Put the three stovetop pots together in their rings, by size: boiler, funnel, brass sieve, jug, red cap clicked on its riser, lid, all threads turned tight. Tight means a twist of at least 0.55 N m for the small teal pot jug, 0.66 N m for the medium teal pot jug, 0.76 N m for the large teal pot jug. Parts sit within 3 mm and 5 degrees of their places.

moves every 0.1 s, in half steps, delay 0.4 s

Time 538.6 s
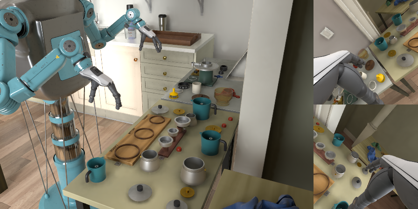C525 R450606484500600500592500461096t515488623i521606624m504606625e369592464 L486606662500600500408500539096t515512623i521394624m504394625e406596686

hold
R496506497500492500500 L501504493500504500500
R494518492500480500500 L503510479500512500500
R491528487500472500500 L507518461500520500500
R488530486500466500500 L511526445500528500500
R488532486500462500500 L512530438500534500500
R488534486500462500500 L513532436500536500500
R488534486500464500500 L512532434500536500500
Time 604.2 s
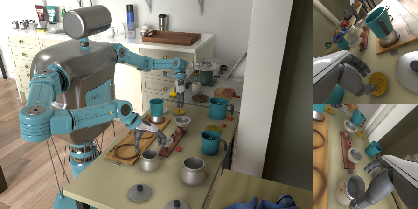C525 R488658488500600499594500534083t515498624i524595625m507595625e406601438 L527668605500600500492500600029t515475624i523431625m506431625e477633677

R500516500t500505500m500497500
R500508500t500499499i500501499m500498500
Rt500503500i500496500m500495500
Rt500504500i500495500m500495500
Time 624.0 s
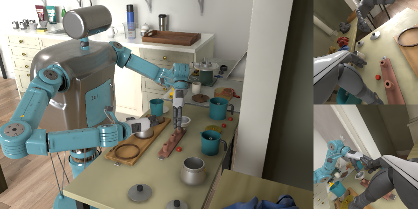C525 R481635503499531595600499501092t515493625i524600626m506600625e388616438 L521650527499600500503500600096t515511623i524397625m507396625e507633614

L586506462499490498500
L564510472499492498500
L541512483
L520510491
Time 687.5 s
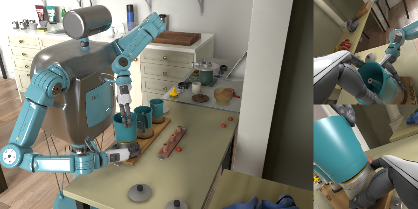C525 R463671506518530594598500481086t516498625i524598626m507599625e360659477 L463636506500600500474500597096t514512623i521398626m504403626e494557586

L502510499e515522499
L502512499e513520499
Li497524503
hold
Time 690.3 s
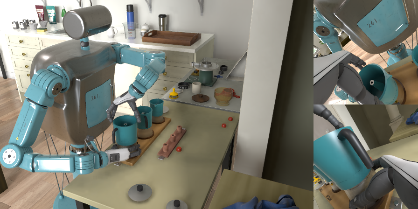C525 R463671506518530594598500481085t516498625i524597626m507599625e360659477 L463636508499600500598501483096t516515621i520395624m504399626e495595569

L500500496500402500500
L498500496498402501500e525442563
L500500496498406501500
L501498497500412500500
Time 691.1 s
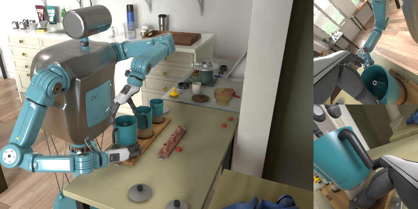C525 R463671506518530594598500481085t516498625i524597626m507599625e360659477 L463634507501600501557499582096t516516621i521390622m504390623e507580590

L504500498500420500500e476488473
L505498496498414501500e491520462
L503498496500406500500e498546448
L504500498500414500500e498558444
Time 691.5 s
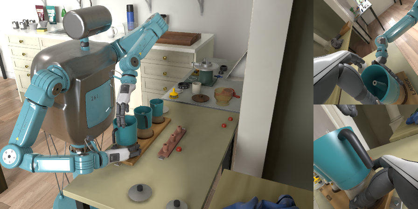C525 R463671506518530594598500481085t516498625i524597626m507599625e360659477 L463634507500600501504499600096t516516621i521390622m504390623e497559590

L502500499499430498500t500499501m500500501e494552450
L500512500500456500500t500497501i500501500m500501500e497550461
L500530500t500499500i499500500m500501500e507550477
L501534502t500494502i500504502m500505502e513548490
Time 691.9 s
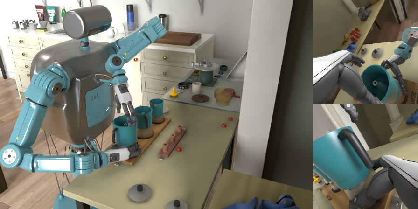C525 R463671506518530594598500481085t516498625i524597626m507599625e360659477 L464634506500600501444499583096t516516621i521390622m504390623e494562583

L501526502t499497502i500503502e510538493
L500512500t499501499i500504502e505520497
Li500504502m500504501
Lm500505500
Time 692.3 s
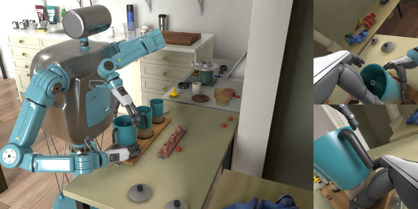C525 R463671506518530594598500481086t516498625i524597626m507599625e360659477 L464638506500600500424499565096t516514622i521391622m504391623e494572575

Li500503501
Li500504501m500504500
Li500505501m500505500
Rt500540498 Li500505500m500505500
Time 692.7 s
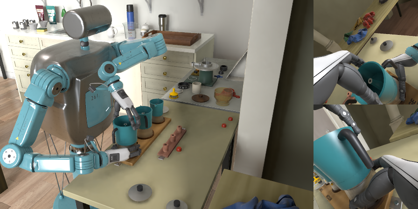C525 R463671506518530594598500481085t516498625i524597626m507599625e360659477 L464640506500600501424499565096t515518620i521395624m504396626e496578574

L499502498499514498500i500499500m500505500e512518507
L497502499499534498500t500487506i500502501m500501500e529544519
L498502501500556500500t500485506i500503501e542552538
L498502501500576500500t499485505i500507501m501502500
L497502499498586501500t498488503m501504500
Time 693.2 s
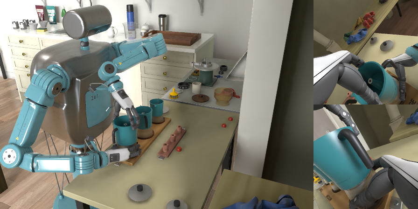C525 R463671506518530594598500481085t516498625i524597626m507599625e360659477 L464640506500600501425499566096t515518619i521401626m504403625e496578574

L497502499498588501500t497489503i500506501m501505500
L496502502500590500500t497488503i500506501
L496500502500590500500
L499500503499590503500t498486504i500507502m501506501
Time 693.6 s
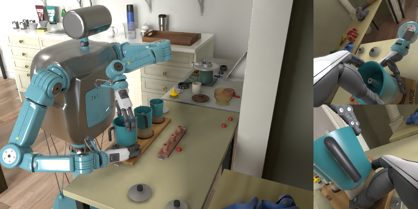C525 R463671506518530594598500481085t516498625i524597626m507599625e360659477 L463640506500600501460499592096t516514623i521400626m504402625e503586581

L499500503499588503500t499485504i500508502
L499500503498588501500
L499502503500590500500t499483504i499511502m501508500e487532473
L499502503500590500500
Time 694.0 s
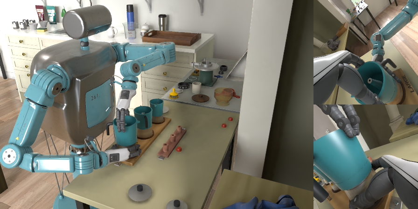C525 R463671506518530594598500481085t516498625i524597626m507599625e360659478 L463641507501600501524499597096t515513623i521401626m504402625e509591590

L499502503498590501500t499482504i499513502m501509500e472518449
L500502504498588501500t499481504i499513502e466492443
L500500504500588500500t499482504i499512502e459482440
L502500504500578500500t500492502i500505501m500503500
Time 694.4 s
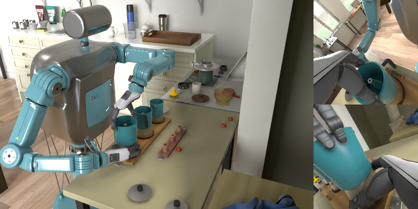C525 R463671506518530594598500481085t516498625i524597626m507599625e360659478 L463640507500600501577499564096t515513623i522400626m504401626e508598588

L502500504500562500500t501500500i500499500m500499500e463484453
L501500502500536500500t501501500i500498500
L500498500500514500500t500501499i500498500m500498500
L500482500t500502499i500498500m500497500
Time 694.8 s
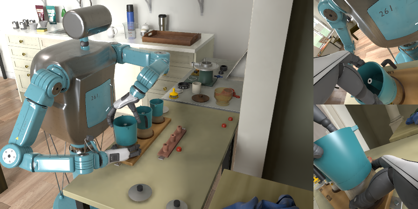C525 R463671506518530594598500481085t516497625i524597627m507598625e360659478 L463641508500600501600500505096t514513623i521402626m504402626e501598576

L500462500t500502498i500497499m500495500e498474501
L500464500499486498500t500503498i500493497m500490498e508474512
L499484498500468500500t500501499e521486526
L501498497500444500500t500498501i500493497e536492545
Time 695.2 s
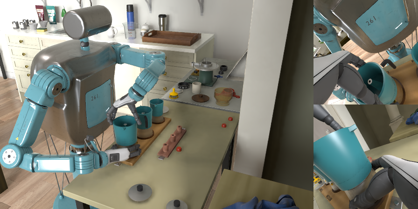C525 R463671506518530594598500481085t516497625i524597627m507598625e360659477 L463640508500600501598501483096t515517621i521398626m504401626e495596569

L501500497500426500500
L499500498500418500500
L498500496500414500500
L500500496498414501500
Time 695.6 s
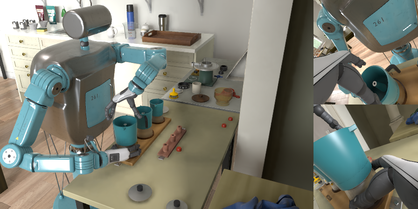C525 R463671506518530594598500481085t516497625i524597627m507598625e360659477 L463635508500600501600500499096t515519619i521396625m504391624e497592572

L500498496498414501500
L500498496501416502500
L500500496501420502500
L501500497498422501500e463402506
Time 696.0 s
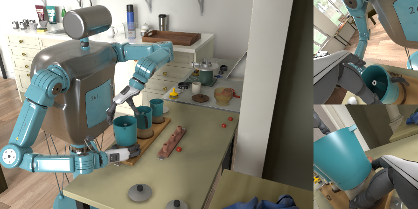C525 R463671506518530594598500481085t516497625i524597627m507598625e360659477 L463635507501600501583499556096t515516621i521395624m504390624e505588584

L502500499498424501500
L501500497501424502500e455434484
L503500496501418502500
L503500496500414500500e468484464
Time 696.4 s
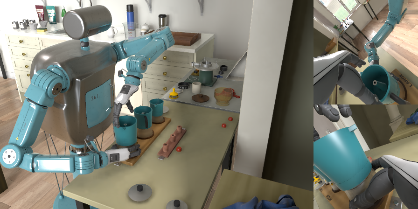C525 R463671506518530594598500481085t516497625i524597627m507598625e360659477 L463635507501600501536499593096t515517621i521395624m504390624e505574591

L504500498499414498500e485522454
L504500498498414501500e498550448
L504498498498412501500e494562441
L503500501500418500500e489568439
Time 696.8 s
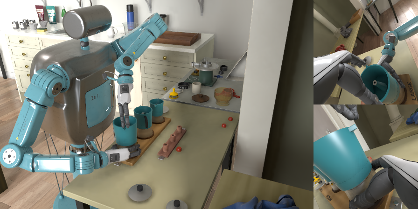C525 R463671506518530594598500481085t516497625i524597627m507598625e360659477 L463635506500600501480499598096t515516621i521395624m504390624e496558588

L503500501502432499500e482550449
Rt500540499m499475499 L503506501502452499500t500498501i500498499m501501501
L501522502500476500500
L501536502500492500500t500493503i500505501m500504502e504532489
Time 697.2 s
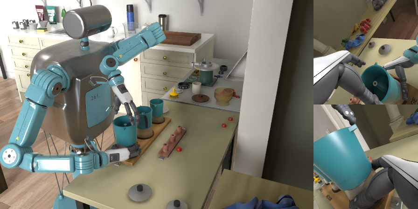C525 R463671506518530594598500481085t516497625i524597627m507598625e360659477 L464634506500600500426500567096t515516621i521395624m504390624e494566578

L502530499i500505501m500506501e507536492
L500518500t500499500m500506500e506530495
L500510500i501496499m500505500
Lm500505500
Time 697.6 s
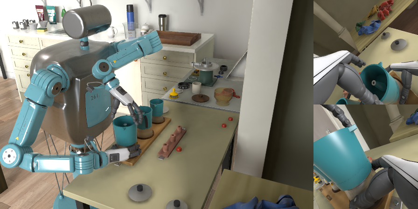C525 R463671506518530594598500481085t516497625i524597627m507598626e360659478 L464637506500600500409500542096t515514622i521397625m504391624e490574570

Lt501498501m500506500
L500504500m500505500
Lm500505500
Lm500506500
